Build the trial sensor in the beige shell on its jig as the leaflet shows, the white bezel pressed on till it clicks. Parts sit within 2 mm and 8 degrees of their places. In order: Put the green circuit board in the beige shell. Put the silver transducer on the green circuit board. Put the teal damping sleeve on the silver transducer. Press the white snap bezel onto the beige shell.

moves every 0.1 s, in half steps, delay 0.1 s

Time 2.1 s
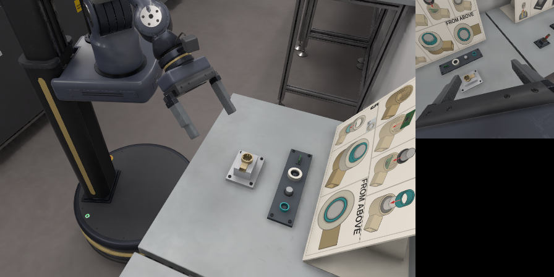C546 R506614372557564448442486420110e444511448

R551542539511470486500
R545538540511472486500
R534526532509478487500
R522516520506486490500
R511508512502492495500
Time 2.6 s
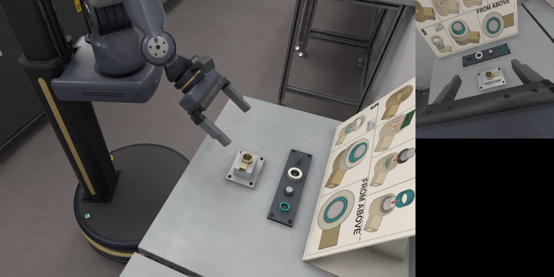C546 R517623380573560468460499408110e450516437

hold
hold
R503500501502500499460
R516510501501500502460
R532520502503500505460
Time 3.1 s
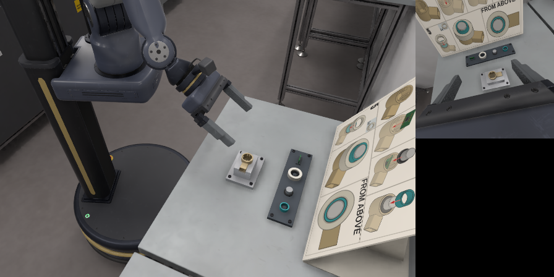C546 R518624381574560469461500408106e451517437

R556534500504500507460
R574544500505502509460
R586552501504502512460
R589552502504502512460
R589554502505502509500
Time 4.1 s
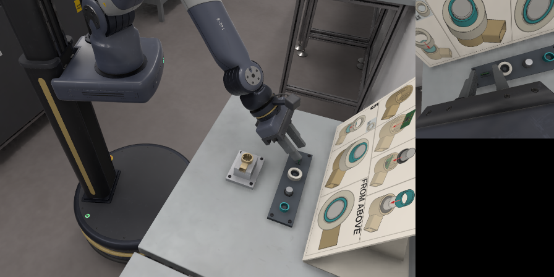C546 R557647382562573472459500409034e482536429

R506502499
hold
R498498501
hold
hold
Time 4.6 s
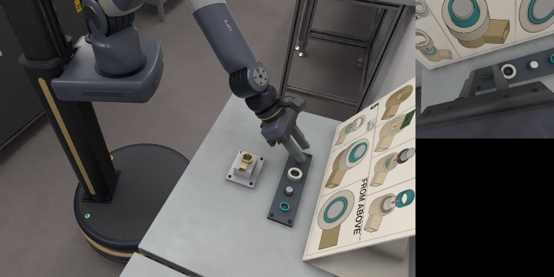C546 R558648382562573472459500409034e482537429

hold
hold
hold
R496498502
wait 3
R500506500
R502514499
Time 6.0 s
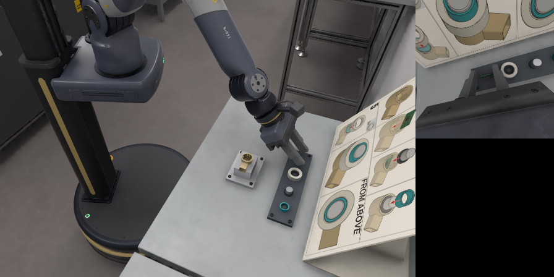C546 R558652382562573472459500409034e484539428

R498500501
hold
R498498501500500500483
hold
hold
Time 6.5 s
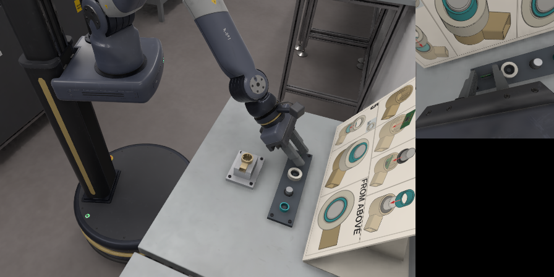C546 R558652382562573472459500409027e484539428

hold
R498496501
R498484501
R498468501500500500495
R488448499
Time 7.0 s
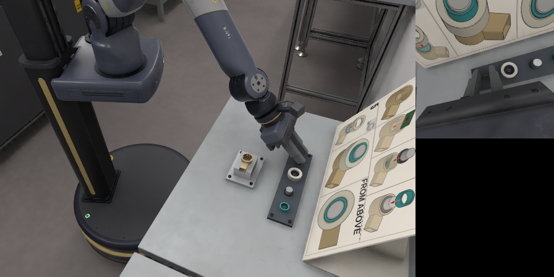C546 R558651382562573472460500409021e484539428

R474438498
R444450492
R419476487
R407490485
R406498487
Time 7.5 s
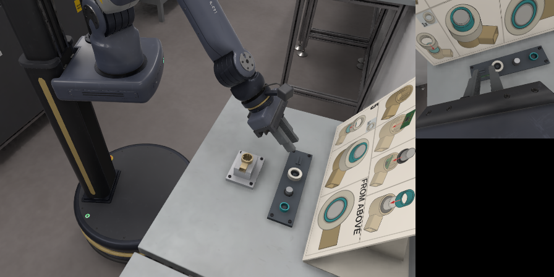C546 R545638379562573472459500409021e470527430

R416500489
R427500490
R449504492
R469506496
R484508499
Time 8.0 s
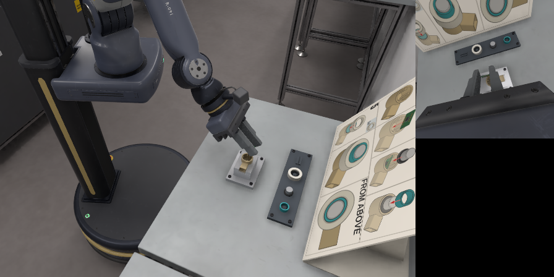C546 R526639376562573472459500409021e462524428

R491508500
R496506500
hold
hold
hold
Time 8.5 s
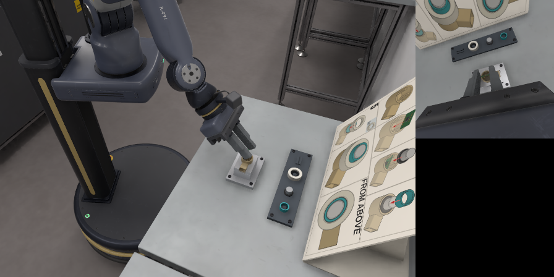C546 R524640376562573472459500409021e462525427

R500504500
R503508501
R501510502
R498510501
R498508501
R500506500
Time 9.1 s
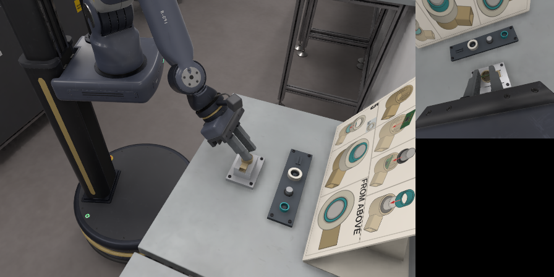C546 R524643376562573472459500409021e463526426

hold
hold
hold
R498500501500500500510
R498500501500500500508
hold
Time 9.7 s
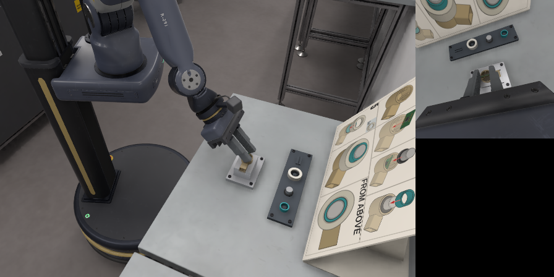C546 R524644376562573472460500409029e463527425

hold
hold
hold
R508488494
R520480486
R540486468
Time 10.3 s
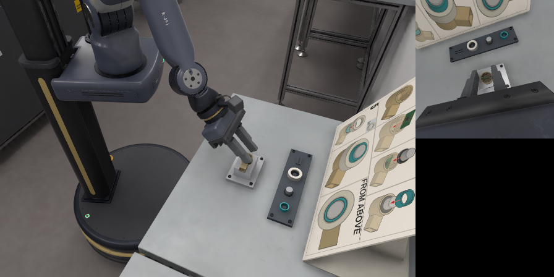C546 R526642375562573472459500409029e463526426

R560498451499500498500
R570514444
R571522446
R554524457
R538520469
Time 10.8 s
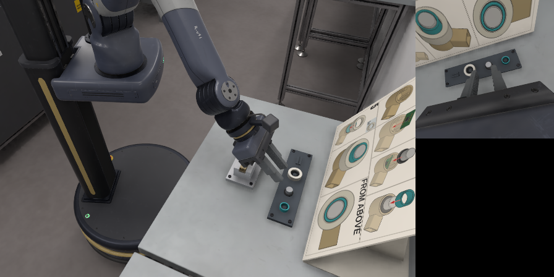C546 R543645361562573472460500409029e473537419

R524512481
R514506488
R506502495
hold
R498498501
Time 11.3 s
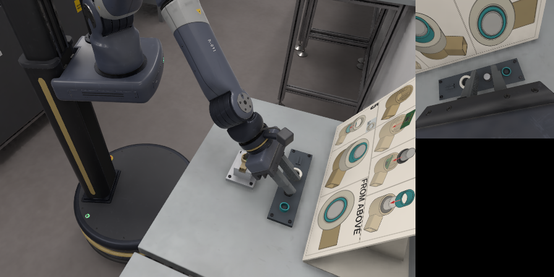C546 R547648358563573472459500409029e475541417

hold
R498500501
R498510501
R499520503
R501520502
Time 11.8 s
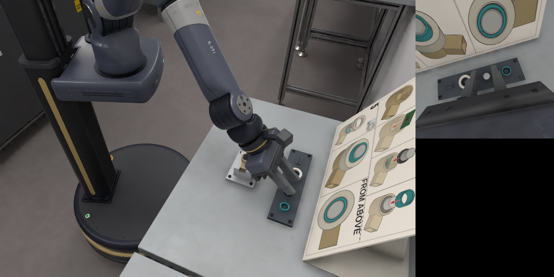C546 R547650358563573472459500409029e476542416

R500514500
R498510501
R498506501
hold
hold
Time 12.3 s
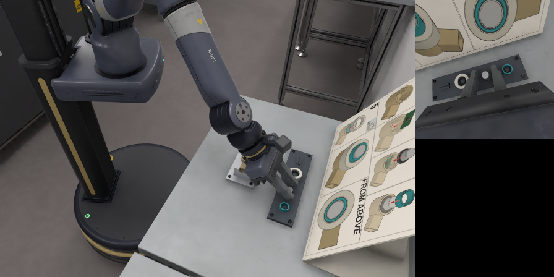C546 R547653358563573472459500409029e477544415

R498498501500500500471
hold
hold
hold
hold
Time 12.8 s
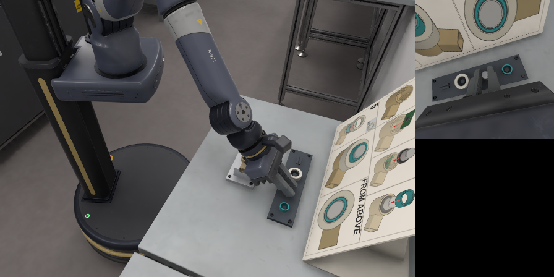C546 R547653358563573472459500409014e477544415

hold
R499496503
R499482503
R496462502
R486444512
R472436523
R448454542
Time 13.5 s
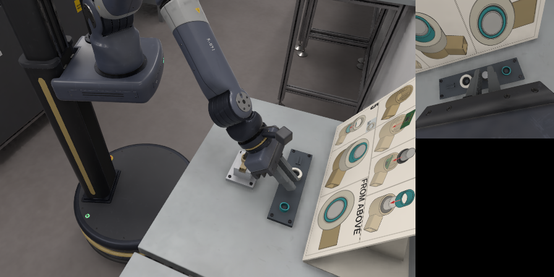C546 R546646359563573472459500409015e474539418

R426480558
R423494560
R431500553
R449504542
R467506528
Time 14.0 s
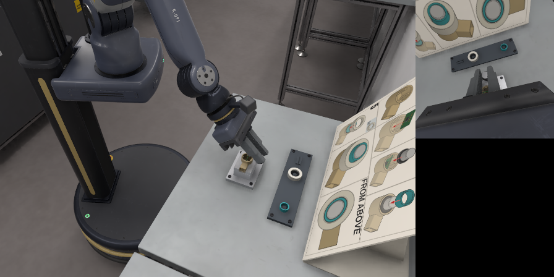C546 R527639373563573472459500409014e463526427

R481508516
R490508507
R496506502
hold
hold
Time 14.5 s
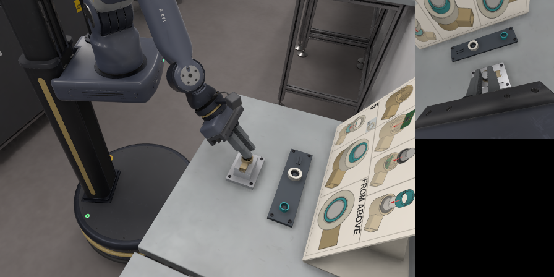C546 R524641376563573472459500409014e462526427

R500504500
R500508500
R501508502
R499506503
R498504501
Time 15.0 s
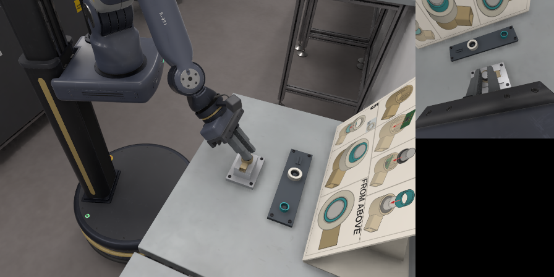C546 R524643376563573472459500409014e463527426

hold
hold
hold
R500500500500500500511
hold
hold
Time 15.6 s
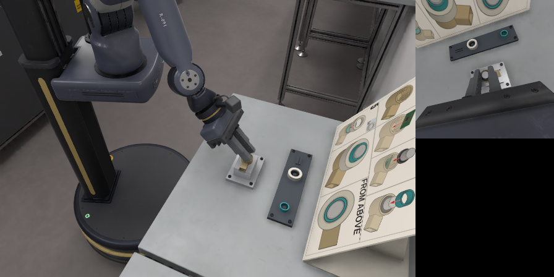C546 R524643376563573472459500409021e463527425

hold
R499490503
R500474500
R510470484499500498508
R527480457
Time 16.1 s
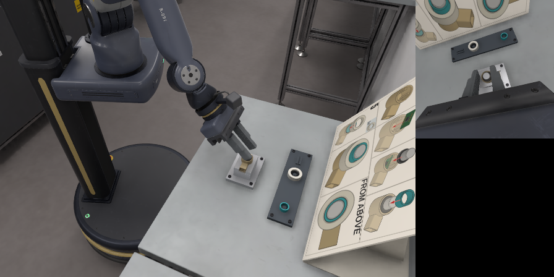C546 R525639375563572472459500409025e462525427

R542494436
R549508424
R549520421
R548532426
R539536440
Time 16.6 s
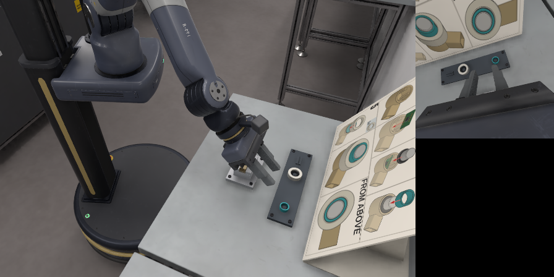C546 R538643355563573472460500409033e469536416

R529532456
R519522470
R510512484
R505506493
hold
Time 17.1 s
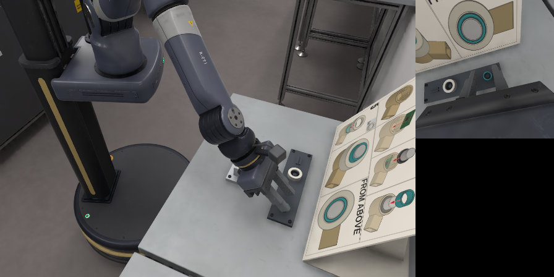C546 R543649347563572472459500409033e472544411

hold
hold
R498508501
R498516501
R498518501
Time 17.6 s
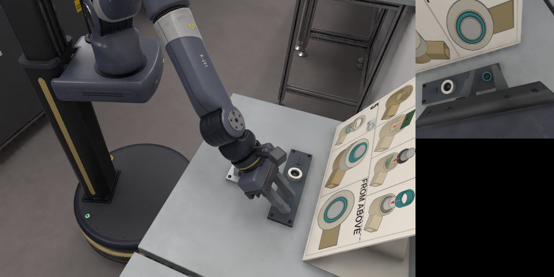C546 R543651347563572472459500409033e473546410

R498514501
R499508503
R501504502
hold
R498500501
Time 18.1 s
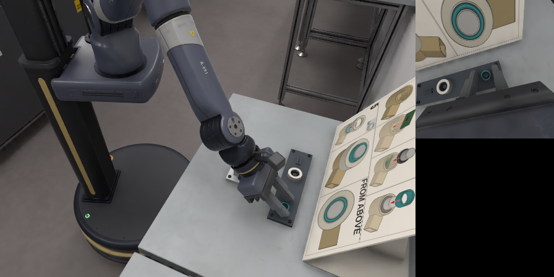C546 R543653347563572472459500409033e474547409

R498498501500500500482
hold
hold
hold
R498496501
R498482501499500498494
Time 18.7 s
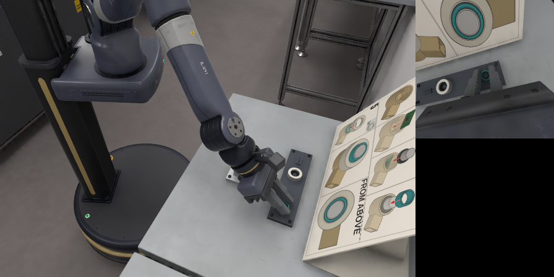C546 R543653347563572472459500409020e474547409

R499466503
R496442506500500500500
R489428514
R474442540
R458462567
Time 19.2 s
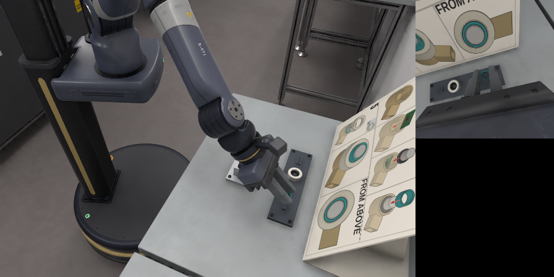C546 R541640350563572472459500409019e469537416

R449484580
R447496581
R451500576
R459500566
R469502549
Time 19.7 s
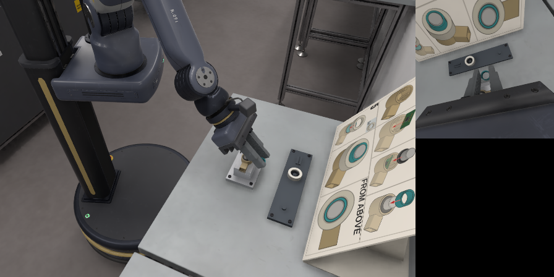C546 R528637370563572472459500409019e462525427

R480506531
R489510517
R495508507
hold
R498502501
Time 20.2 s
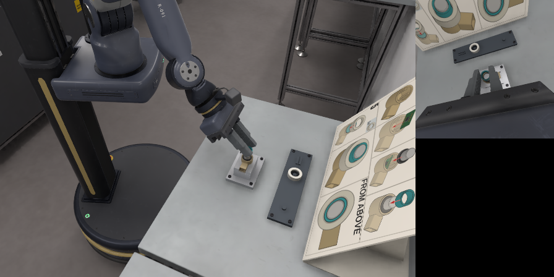C546 R524639376563572472459500409019e461524428

hold
hold
R500502500
R500508500
R500510500
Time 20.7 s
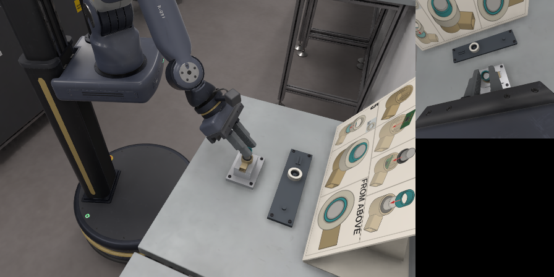C546 R524640376563572472459500409019e462525427

R500510500
R498508501
R498508501
R498508501
hold
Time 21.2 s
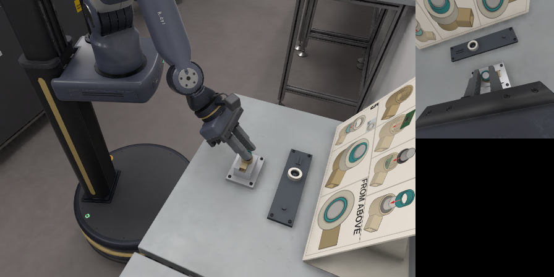C546 R524643376563572472459500409019e463527425

hold
R501500502
hold
hold
R498498501500500500510
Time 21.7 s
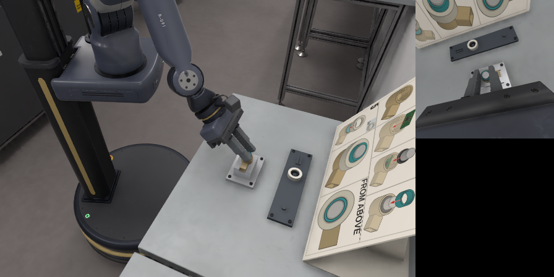C546 R524643376563572472460500409019e463527425

hold
hold
R500500500
R500496500
R502482499
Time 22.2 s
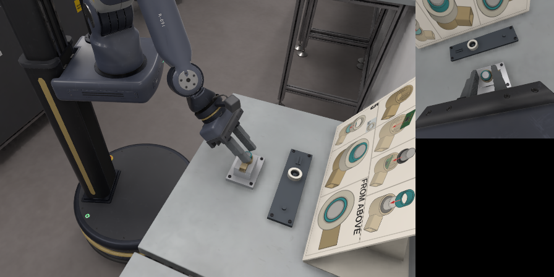C546 R524643376563572472459500409029e463527425

R513468498500500500516
R546476492
R578494485
R594518481501500502500
R591534480
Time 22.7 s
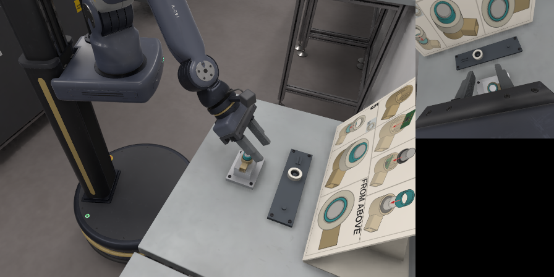C546 R536639374563572472460500409045e469529426

R575538484
R554536491500500500500
R532526493
R518514495
R506504499
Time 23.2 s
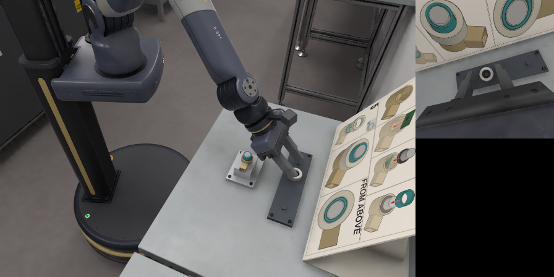C546 R552648370562573472459500409045e479539423

hold
hold
R498508501
R500518500
R500520500
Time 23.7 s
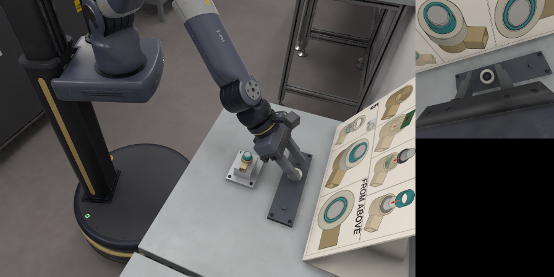C546 R553649370563573472459500409045e480539422

R498516501
R498510501
R498506501
hold
hold
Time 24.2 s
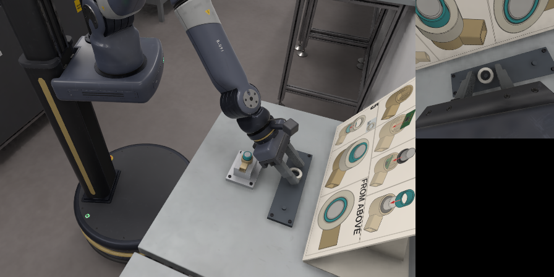C546 R553654370563573472459500409045e481542421

hold
R498498501500500500460
R498498501500500500460
R500498500500500500460
R500498500500500500464
R499500503
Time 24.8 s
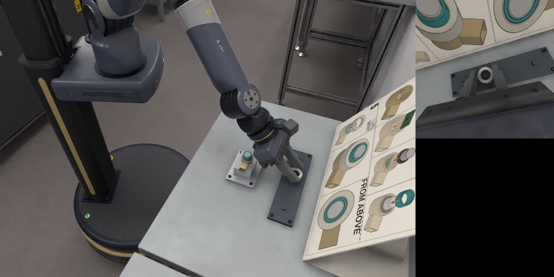C546 R553653370562573472460500409032e481542421

hold
R498488501
R498472501
R492448502
R482424505
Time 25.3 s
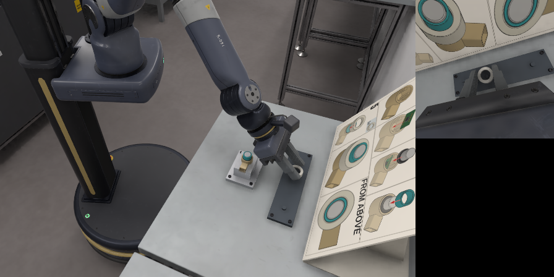C546 R553648370562573472459500409032e479538423

R457432508
R423460517
R405484521
R404494520
R419500517
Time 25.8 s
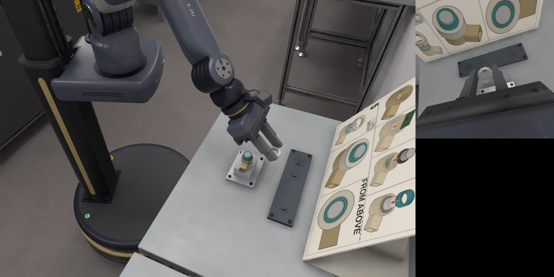C546 R533637374563573472459500409032e465526428

R444504513
R466508508
R484510504
R492508502
hold
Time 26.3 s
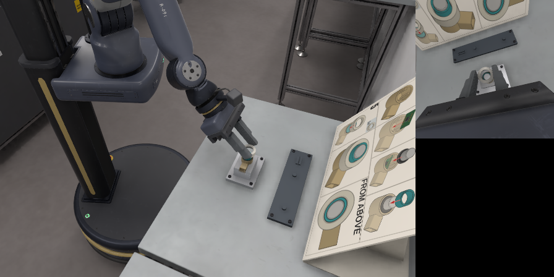C546 R524639376562573472460500409032e461524428

hold
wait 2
R500508500
R500516500
R500514500
R498510501
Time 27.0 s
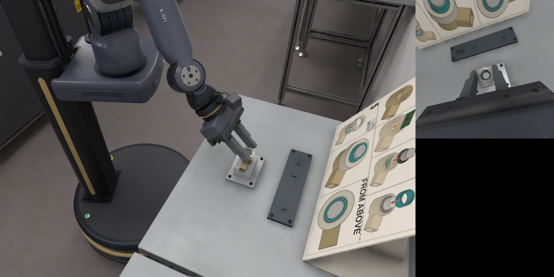C546 R524642376562573472460500409032e462526426

R499510503
R498512501
R500514500
R500514500
hold
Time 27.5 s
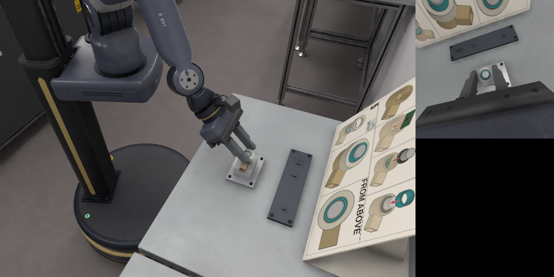C546 R524644376563573472459500409033e463527425

R500504500
hold
hold
R500506500
R502510499
R502514499
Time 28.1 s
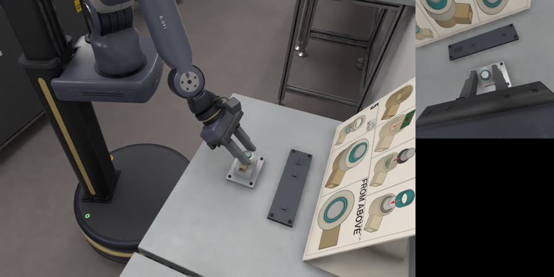C546 R524645376563573472459500409032e464528424

R502516499
R502518499
hold
R504518498
hold
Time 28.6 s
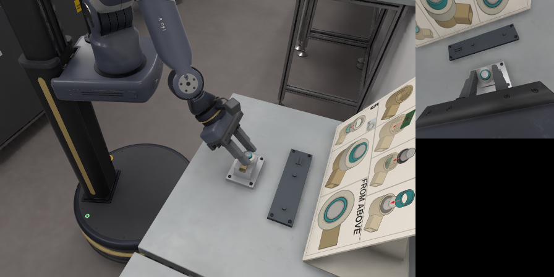C546 R524645376563572472460500409032e464528424

R502512499
R500506500
R498500501
R498494501
R498492501
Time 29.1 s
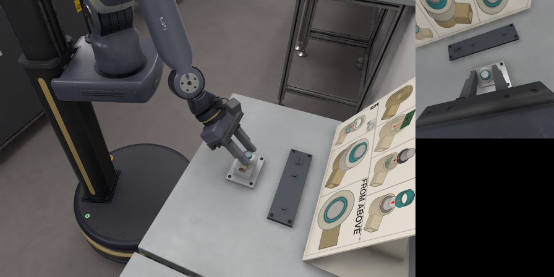C546 R524645376563573472459500409032e464528425

R498490501
hold
hold
hold
R498502501
R498504501
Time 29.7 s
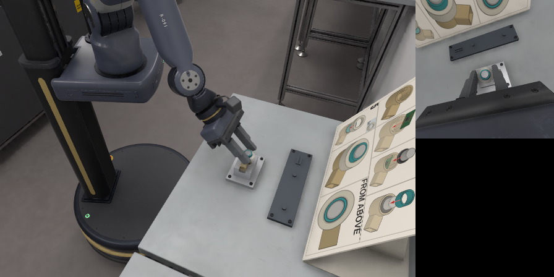C546 R524644376563573472459500409032e463527425

R498506501
R498504501500500500513
hold
hold
hold
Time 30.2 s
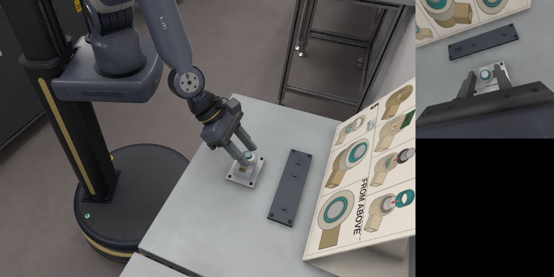C546 R524645376563573472460500409045e464528424

R500496500
R498484501
R495468503500500500525
R482450509498500496500
R470440515497500495500
